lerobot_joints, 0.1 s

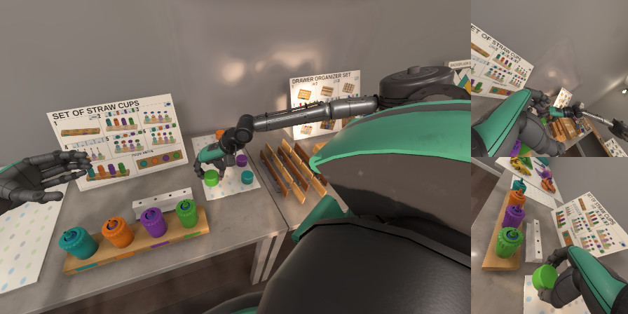R joints 85 83 -109 114 78 -31 0, 421 -299 132, 0 0 -100, 84 55 0, 41, tips 15 18 124, 25 75 125, 6 74 125, -10 42 56, -22 42 51. L joints 43 35 -43 87 132 -58 12, 453 -3 341, -60 -80 -6, -80 60 2, 82, tips 15 2 124, 21 -95 125, 4 -95 125, -12 -96 122, -27 -93 108. Torso joints 388. Base. Head -44 42. Camera 66 -58 613, 52 -52 -68, -70 -72 1
{"right_j1.pos": 85.1, "right_j2.pos": 83.4, "right_j3.pos": -109.2, "right_j4.pos": 114.1, "right_j5.pos": 78.5, "right_j6.pos": -30.8, "right_j7.pos": -0.2, "right_grip.pos": 43, "right_thumb_x.pos": 15.4, "right_thumb_y.pos": 17.8, "right_thumb_z.pos": 124.4, "right_index_x.pos": 24.5, "right_index_y.pos": 74.6, "right_index_z.pos": 125.2, "right_middle_x.pos": 6.3, "right_middle_y.pos": 74.0, "right_middle_z.pos": 125.2, "right_ring_x.pos": -9.7, "right_ring_y.pos": 41.8, "right_ring_z.pos": 56.2, "right_little_x.pos": -21.7, "right_little_y.pos": 41.5, "right_little_z.pos": 51.2, "left_j1.pos": 43.2, "left_j2.pos": 35.3, "left_j3.pos": -43.5, "left_j4.pos": 87.4, "left_j5.pos": 131.7, "left_j6.pos": -57.9, "left_j7.pos": 12.2, "left_grip.pos": 86, "left_thumb_x.pos": 15.0, "left_thumb_y.pos": 2.1, "left_thumb_z.pos": 124.2, "left_index_x.pos": 21.1, "left_index_y.pos": -95.5, "left_index_z.pos": 125.4, "left_middle_x.pos": 3.9, "left_middle_y.pos": -95.3, "left_middle_z.pos": 125.2, "left_ring_x.pos": -12.4, "left_ring_y.pos": -95.8, "left_ring_z.pos": 121.8, "left_little_x.pos": -27.2, "left_little_y.pos": -93.4, "left_little_z.pos": 107.6, "t1.pos": 388.4, "forward.pos": 0.0, "left.pos": 0.0, "turn_left.pos": 0.0, "pan.pos": -44.3, "tilt.pos": 42.5}

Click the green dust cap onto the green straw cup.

{"right_j1.pos": 93.2, "right_j2.pos": 82.9, "right_j3.pos": -112.9, "right_j4.pos": 121.5, "right_j5.pos": 72.2, "right_j6.pos": -36.1, "right_j7.pos": 11.2, "right_grip.pos": 28, "right_thumb_x.pos": 18.4, "right_thumb_y.pos": 53.8, "right_thumb_z.pos": 113.1, "right_index_x.pos": 21.9, "right_index_y.pos": 55.3, "right_index_z.pos": 120.3, "right_middle_x.pos": 6.0, "right_middle_y.pos": 56.3, "right_middle_z.pos": 119.4, "right_ring_x.pos": -10.6, "right_ring_y.pos": 43.3, "right_ring_z.pos": 55.5, "right_little_x.pos": -21.4, "right_little_y.pos": 41.5, "right_little_z.pos": 51.1, "left_j1.pos": 43.1, "left_j2.pos": 35.3, "left_j3.pos": -43.5, "left_j4.pos": 87.4, "left_j5.pos": 131.7, "left_j6.pos": -57.9, "left_j7.pos": 12.2, "left_grip.pos": 85, "left_thumb_x.pos": 15.1, "left_thumb_y.pos": 2.2, "left_thumb_z.pos": 124.2, "left_index_x.pos": 21.0, "left_index_y.pos": -94.8, "left_index_z.pos": 125.3, "left_middle_x.pos": 3.9, "left_middle_y.pos": -95.7, "left_middle_z.pos": 125.1, "left_ring_x.pos": -12.3, "left_ring_y.pos": -95.3, "left_ring_z.pos": 121.6, "left_little_x.pos": -27.9, "left_little_y.pos": -97.0, "left_little_z.pos": 105.8, "t1.pos": 388.6, "forward.pos": 0.1, "left.pos": 0.0, "turn_left.pos": 0.0, "pan.pos": -44.2, "tilt.pos": 42.5}
